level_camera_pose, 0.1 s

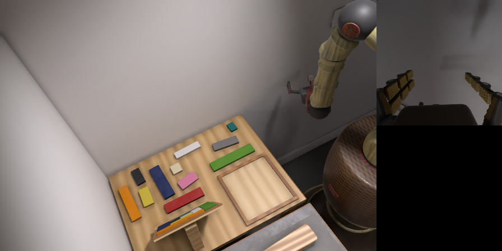R 376 1111 1054, 6 35 93, -98 21 -1, 132. Base. Camera 1239, -12 79 60, 99 14 0
R594778514506535593402521499132 B500500500

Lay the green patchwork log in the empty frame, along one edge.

R590778510504543590401511499092
